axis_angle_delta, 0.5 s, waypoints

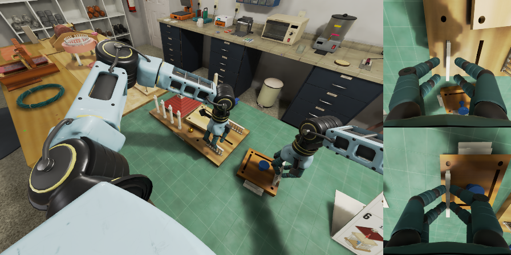R 525 -18 83, -1 -2 -100, -17 99 -2, 2, tips 19 -8 131, 19 11 131, -19 10 130, -19 -8 131. L 455 243 94, 0 0 -100, 100 -1 0, 25, tips 19 21 131, 19 -21 131, -19 -21 131, -19 21 131. Base. Camera 111 56 592, 49 46 -74, 68 -73 0

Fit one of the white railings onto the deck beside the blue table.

right position: 0.1 0.1 -1.1; rotation: -0.10 0.99 0.01 0.2; gripper: 0.0; thumb: 0.0 2.7 -1.8; index: 0.0 -4.1 -3.5; middle: 0.0 -4.1 -3.5; ring: 0.0 4.0 -3.4
left position: 0.1 0.0 0.0; gripper: 2.5; thumb: 0.0 -0.1 0.0; index: 0.0 0.0 0.0; middle: 0.0 0.0 0.0; ring: 0.0 0.0 0.0
base: 0.0 0.0 0.0
